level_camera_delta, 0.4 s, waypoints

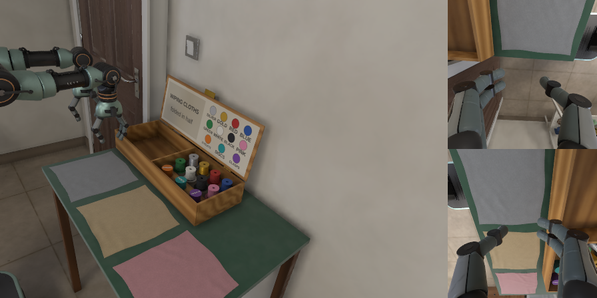R -346 556 956, 0 100 0, 74 0 67, 48, tips 0 -33 146, 12 32 147, -12 32 147. L -487 556 1106, 0 100 0, -74 0 -68, 57, tips 0 38 145, 12 -37 147, -12 -37 147. Base. Camera 736, 6 50 86, 99 -13 0

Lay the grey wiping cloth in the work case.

R504502500500500501499t500501500i500500500m500500500 L504502500500500500500t500500500i500500500m500500500 B493508492
